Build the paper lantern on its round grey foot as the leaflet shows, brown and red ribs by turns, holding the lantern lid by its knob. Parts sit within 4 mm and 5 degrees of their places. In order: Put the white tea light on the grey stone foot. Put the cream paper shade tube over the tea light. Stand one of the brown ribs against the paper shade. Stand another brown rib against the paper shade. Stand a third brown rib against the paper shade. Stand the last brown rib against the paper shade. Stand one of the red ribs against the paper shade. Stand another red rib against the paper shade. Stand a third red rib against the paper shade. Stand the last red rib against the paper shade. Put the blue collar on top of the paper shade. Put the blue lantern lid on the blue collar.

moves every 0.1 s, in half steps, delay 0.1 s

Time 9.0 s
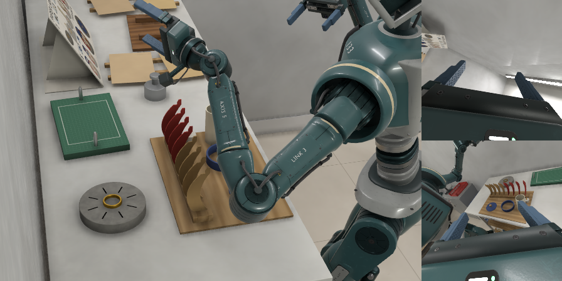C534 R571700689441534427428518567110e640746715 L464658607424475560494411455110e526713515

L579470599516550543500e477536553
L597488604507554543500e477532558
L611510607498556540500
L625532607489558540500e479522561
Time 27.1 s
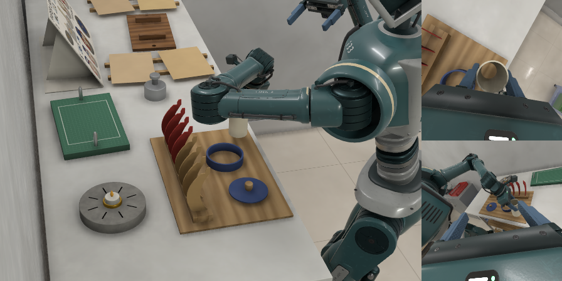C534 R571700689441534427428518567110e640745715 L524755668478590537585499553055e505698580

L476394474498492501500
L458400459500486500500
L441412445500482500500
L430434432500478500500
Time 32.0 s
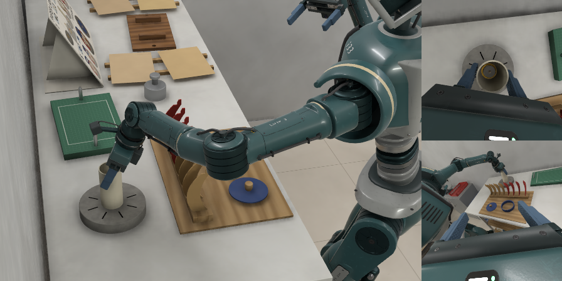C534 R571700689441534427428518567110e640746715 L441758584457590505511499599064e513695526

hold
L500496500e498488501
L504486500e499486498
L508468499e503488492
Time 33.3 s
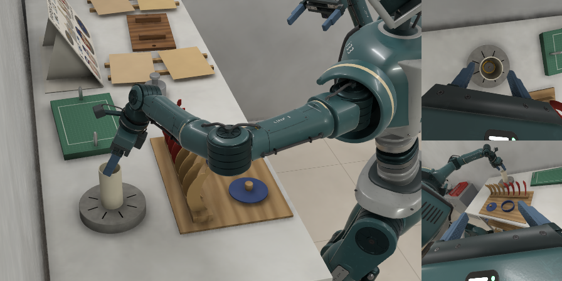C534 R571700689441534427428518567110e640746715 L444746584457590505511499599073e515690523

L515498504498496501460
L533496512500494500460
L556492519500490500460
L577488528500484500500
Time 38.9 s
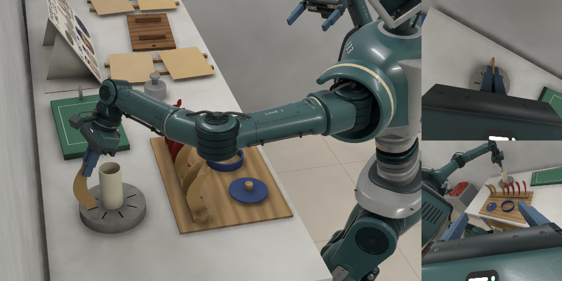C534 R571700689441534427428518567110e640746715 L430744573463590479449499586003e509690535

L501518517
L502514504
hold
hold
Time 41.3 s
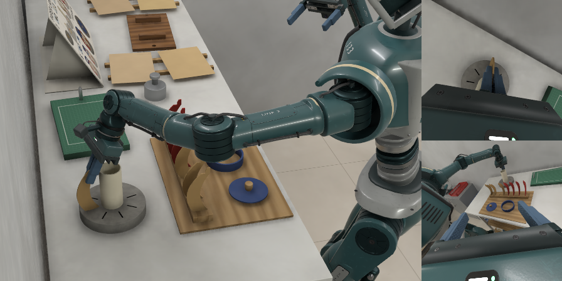C534 R571700689441534427428518567110e640746715 L431755577462590479449499586003e507694539

hold
L500500500500500500511
hold
hold
hold
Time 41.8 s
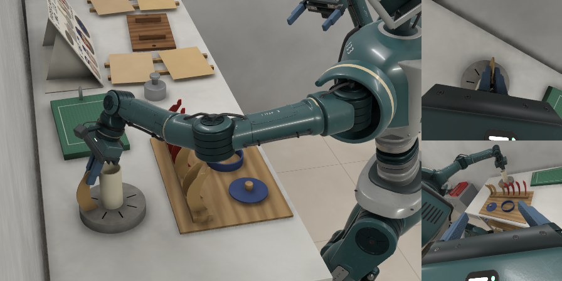C534 R571700689441534427428518567110e640746715 L431755577462590479449499586012e507694539

hold
hold
hold
L503488501
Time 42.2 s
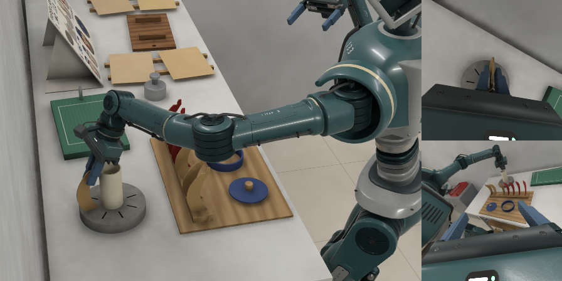C534 R571700689441534427428518567110e640746715 L431755577462590479449499586014e507694539

L506474504
L509452507
L517434508
L540436511500502500500
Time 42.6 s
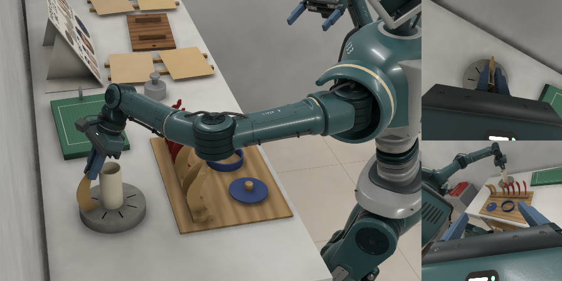C534 R571700689441534427428518567110e640746715 L432749578462590479450499586014e507692538

L564450516500506500500
L589472518500508500500
L607492521499512498500
L616502522499514498500
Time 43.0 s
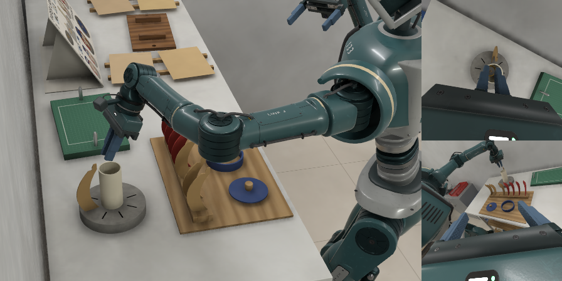C534 R571700689441534427428518567110e640746715 L445738581461590481453499588014e510688531

L619504523501512497500
L617504524501512497500
L616504522499512498500e508494483
L618502521499512498500
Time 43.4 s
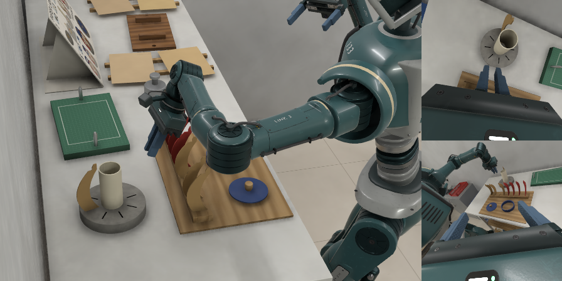C534 R571700689441534427428518567110e640746715 L471738587460590485462499593014e515689523

L614502523501512497500
L603504521501512497500
L583506516499510498500
L548516510
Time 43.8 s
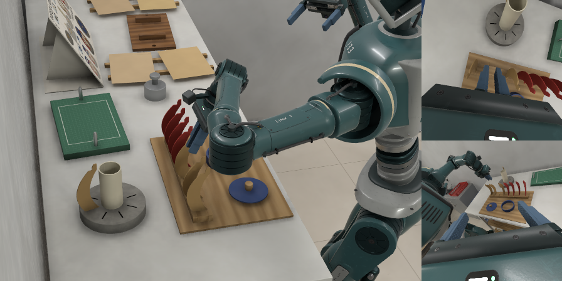C534 R571700689441534427428518567110e640746715 L496738591458590489471498596014e515688523

L517522504501502497500
L503516501
hold
hold
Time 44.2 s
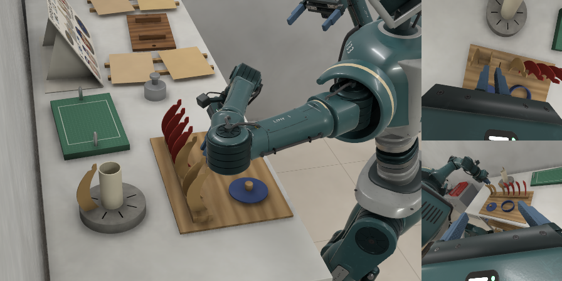C534 R571700689441534427428518567110e640746715 L502742593459591490474499596014e514690524

hold
L497510497500500500506
L491520495
L485534496
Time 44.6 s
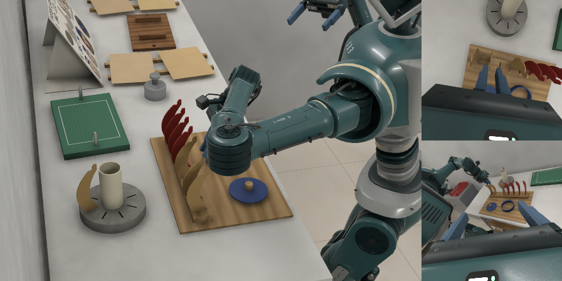C534 R571700689441534427428518567110e640746715 L501743592459591490474499596020e514690524

L481544497
L481542497
L484534498
L488526498500500500500
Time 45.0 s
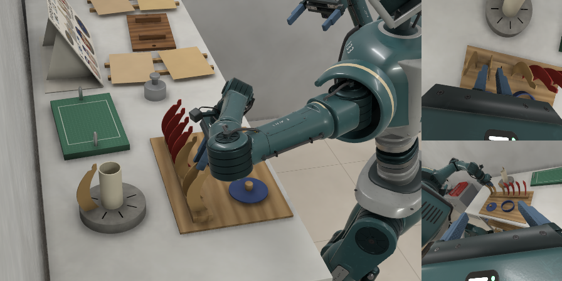C534 R571700689441534427428518567110e640746715 L497752592459591490474499596020e515693523

L493518499
hold
L500502500
hold
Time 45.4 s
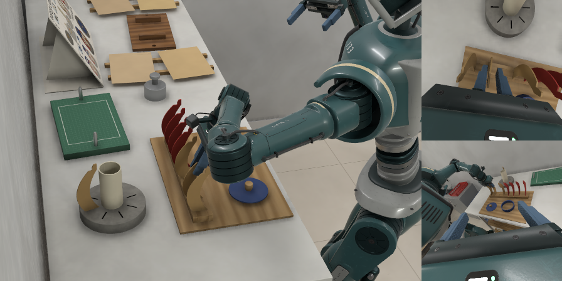C534 R571700689441534427428518567110e640746715 L496755591459591490474499596020e515695523

hold
L500500500500500500480
hold
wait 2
L500500500
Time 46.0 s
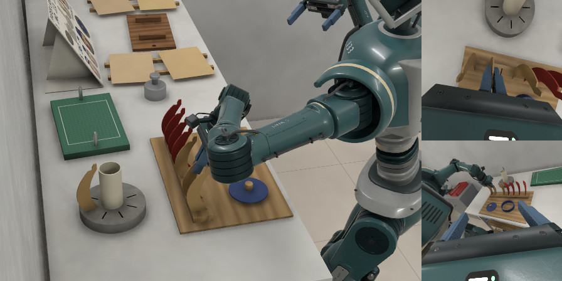C534 R571700689441534427428518567110e640746715 L496755591459591490473499596003e515695523

hold
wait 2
L500488500e500490500
L500476500e500484500
L498464501
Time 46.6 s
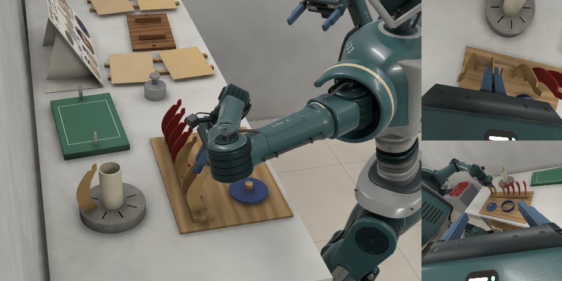C534 R571700689441534427428518567110e640746715 L496754591459591490474499596003e515694523

L493458503500504500500
L467460510500520500500
L439466515500538500500
L412480523500558500500
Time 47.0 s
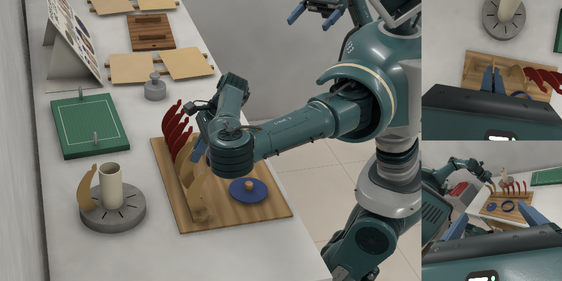C534 R571700689441534427428518567110e640746715 L493746592458591492480499598003e516690522

L394494528500570500500
L389500530500574500500
L391502530500574500500
L393502529501574502500e482496525
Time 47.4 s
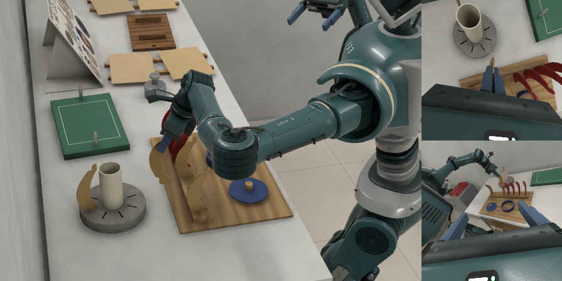C534 R571700689441534427428518567110e640746715 L471743598460591512529500596003e517690520

L396500527503572501500
L399498518503568501500
L403502507501562502500
L425506487501542502500
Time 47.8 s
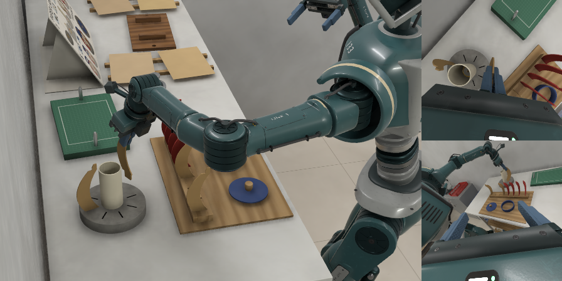C534 R571700689441534427428518567110e640746715 L448743603472591532574500567003e512690528

L453512466500520500500
L477516466
L493520483500502500500
L499516498
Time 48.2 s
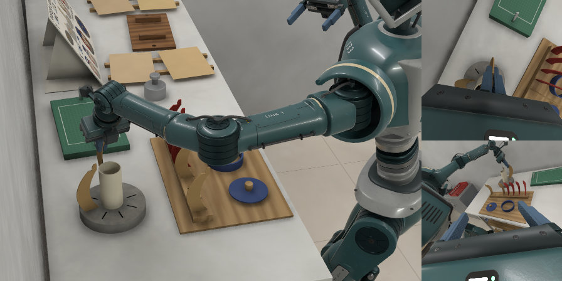C534 R571700689441534427428518567110e640746715 L436745597478590537586500551003e509692534

hold
L500502500
hold
hold
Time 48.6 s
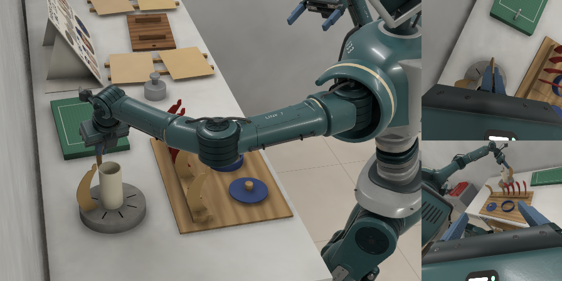C534 R571700689441534427428518567110e640746715 L436747597478590537586500551003e509693534

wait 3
L502504499501500502500
L502508499
L502510499
L501510502
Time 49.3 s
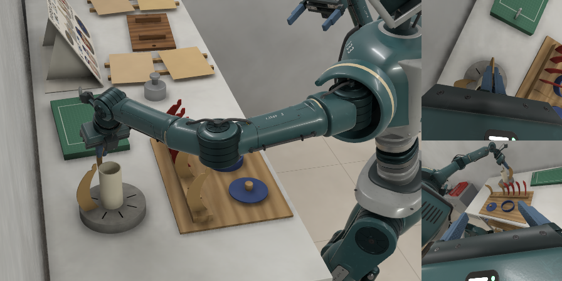C534 R571700689441534427428518567110e640746715 L436748597477590537586501551003e510693533

L501508502
L500508500
L500510500
L500510500
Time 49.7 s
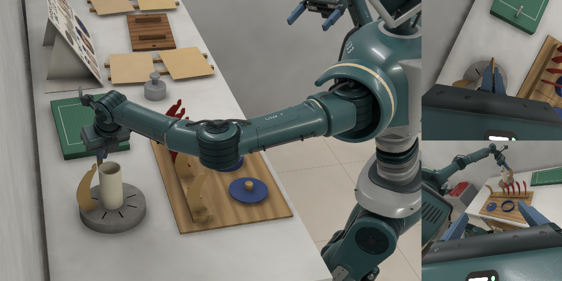C534 R571700689441534427428518567110e640746715 L436750597477590537586501551003e510694533

L500510500
L500510500
L500510500
L500510500
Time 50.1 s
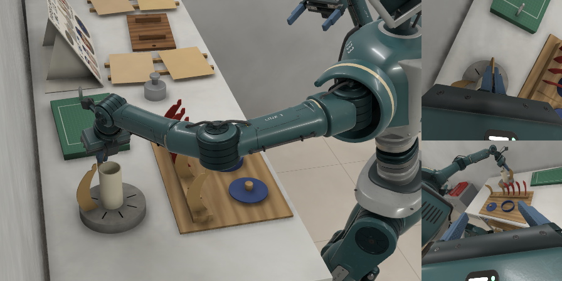C534 R571700689441534427428518567110e640746715 L436752597477590537586501551003e510695534

L500508500
L500506500
L500504500
hold
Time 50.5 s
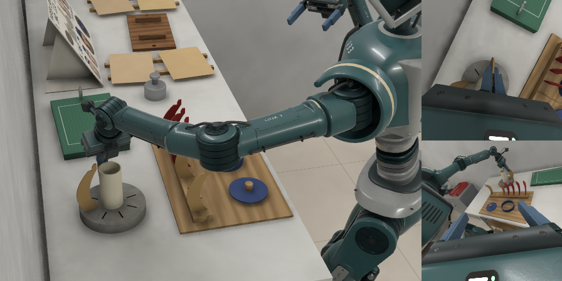C534 R571700689441534427428518567110e640746715 L436754597477590537586501551003e510695534

hold
L500500500500500500511
hold
hold
hold
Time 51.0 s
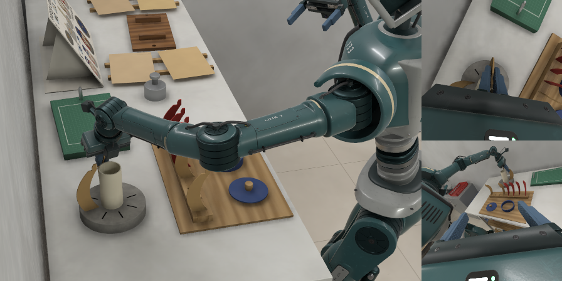C534 R571700689441534427428518567110e640746715 L436754597477590537586501551012e509696534

hold
hold
hold
hold
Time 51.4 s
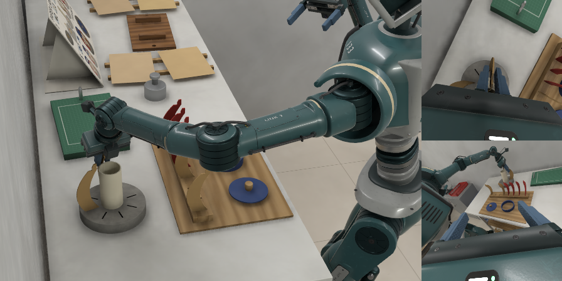C534 R571700689441534427428518567110e640746715 L436754597477590537586501551014e509696534

L500498500
L501490497
L502476495
L505454491
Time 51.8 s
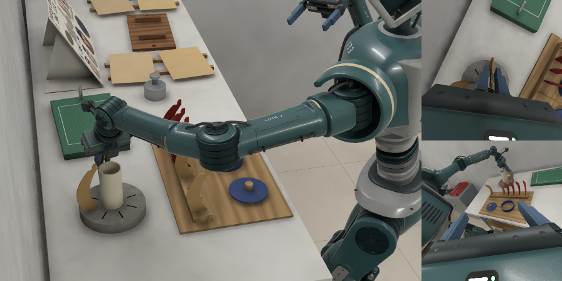C534 R571700689441534427428518567110e640746715 L436753597477590537586501551014e510695534

L510436487498498501500
L519426488498494501500
L530426494497486499500
L555450507496466495500
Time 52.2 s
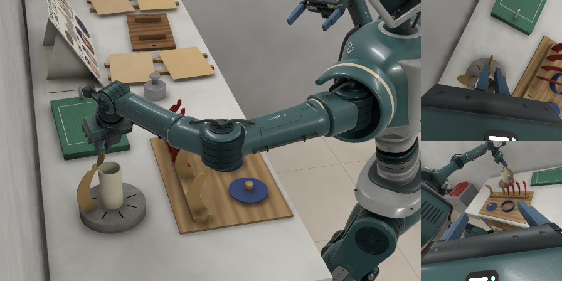C534 R571700689441534427428518567110e640746715 L439740594476590536585502553014e511691529

L581476522493446494500
L597496532492434492500e507482491
L601508537494430492500
L600516540495430489500
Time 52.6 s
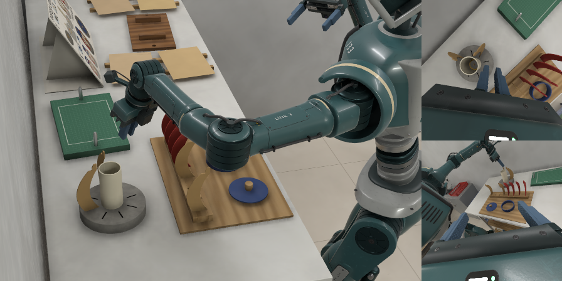C534 R571700689441534427428518567110e640746715 L455733599469592523561501580014e514686524

L602518541497430488500
L602518541498430490500
L602516541498432490500
L592516537500440489500e477496558
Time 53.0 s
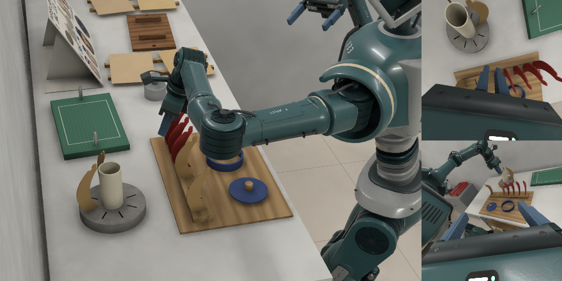C534 R571700689441534427428518567110e640746715 L478737608469595504512499599014e510686532

L574516529501450491500
L545518518502468495500
L517522508501486497500
L503516501
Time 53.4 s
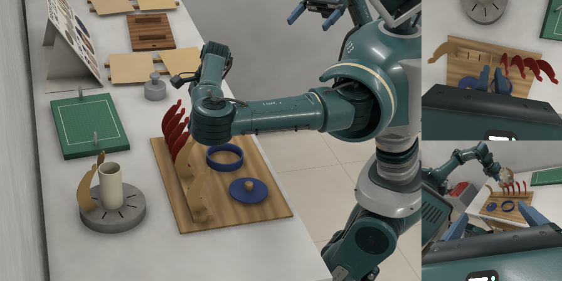C534 R571700689441534427428518567110e640746715 L493740614475597495475499597014e506686542

hold
hold
L499508498502498499506
L497520499
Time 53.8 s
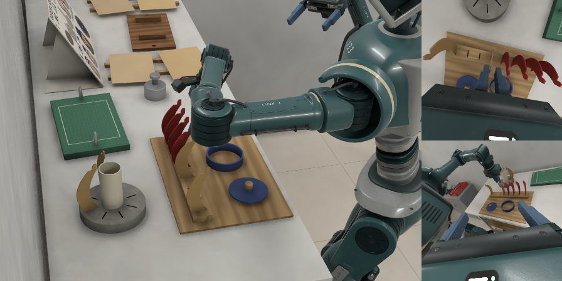C534 R571700689441534427428518567110e640746715 L494742614476597494474500596014e506687543

L493536499
L490546498
L489544500
L491534499
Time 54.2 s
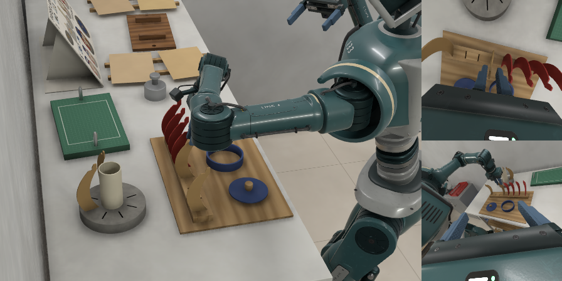C534 R571700689441534427428518567110e640746715 L492750614476597494473499596020e506690542

L496526500
L497518499
L497510499
hold
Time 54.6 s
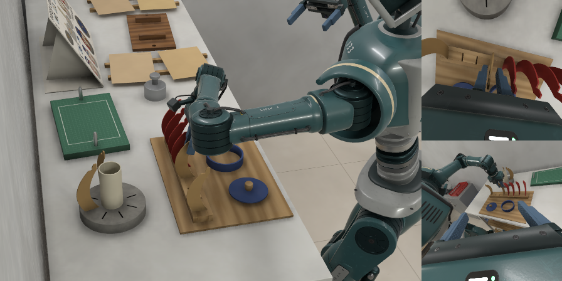C534 R571700689441534427428518567110e640746715 L491756614476597494473499596020e506692543

L500500500
hold
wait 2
L500500500500500500480
hold
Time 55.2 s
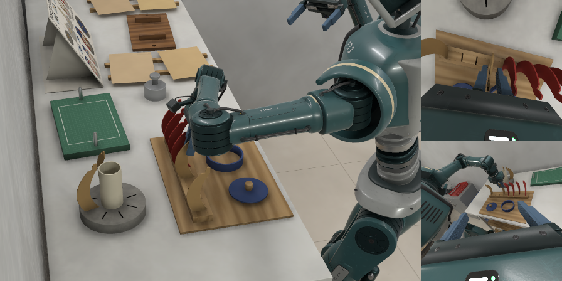C534 R571700689441534427428518567110e640746715 L491756614476597494473499596020e506693543

hold
hold
hold
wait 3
L500488500
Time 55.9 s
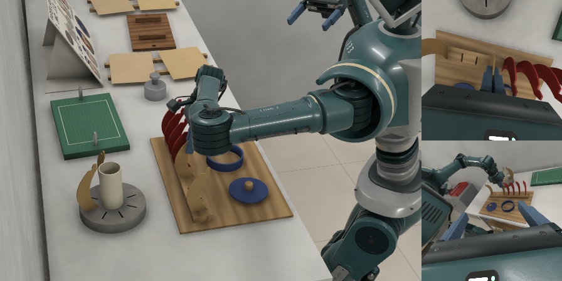C534 R571700689441534427428518567110e640746715 L491756614476597494473499596003e506693543

L500474500
L499462498
L492456492500494500500
L474458474500468500500
